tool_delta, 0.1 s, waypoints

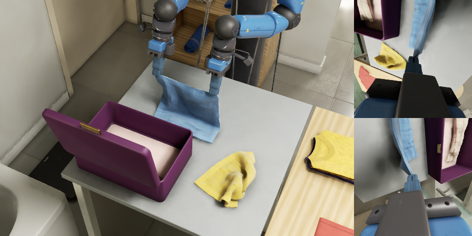R -72 1045 1173, -14 95 -28, -43 -31 -85, 2. L 120 1045 1077, -13 95 -27, 43 31 85, 2. Base. Camera 1225, 0 74 67, 100 0 0

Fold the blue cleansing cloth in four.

R500449520508500500501 L500550520492501500501 B500500500
